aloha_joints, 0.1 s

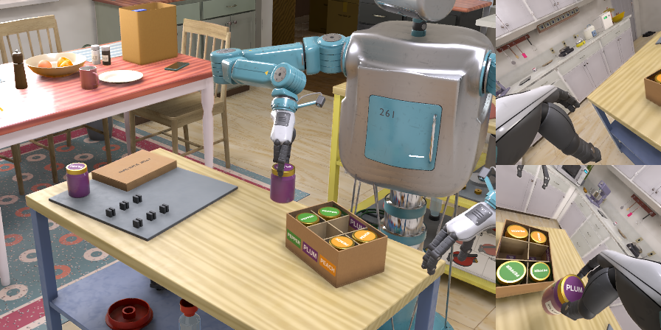R joints 84 61 -76 132 56 -76 58, 455 -204 202, 0 -1 -100, 97 23 -1, 34, tips 15 12 124, 15 78 125, 6 44 63. L joints 86 44 -81 66 105 -48 -13, 647 244 172, -3 -27 -96, -87 47 -11, 84, tips 15 3 124, 21 -96 125, 4 -96 125. Torso joints 302. Base. Camera 1801 423 854, -81 -44 -40, -48 88 1
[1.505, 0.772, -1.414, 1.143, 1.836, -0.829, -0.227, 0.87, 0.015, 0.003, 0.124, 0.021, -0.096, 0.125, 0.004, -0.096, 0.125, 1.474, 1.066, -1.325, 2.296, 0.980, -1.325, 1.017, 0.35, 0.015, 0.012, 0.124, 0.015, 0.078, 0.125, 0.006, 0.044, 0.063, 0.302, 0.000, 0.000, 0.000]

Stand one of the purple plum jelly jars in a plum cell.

[1.506, 0.774, -1.413, 1.146, 1.836, -0.829, -0.226, 0.87, 0.015, 0.003, 0.124, 0.021, -0.096, 0.125, 0.005, -0.096, 0.125, 1.489, 0.869, -1.347, 2.273, 0.921, -1.436, 1.147, 0.19, 0.016, 0.037, 0.120, 0.017, 0.054, 0.120, 0.006, 0.044, 0.063, 0.302, 0.000, 0.000, 0.000]
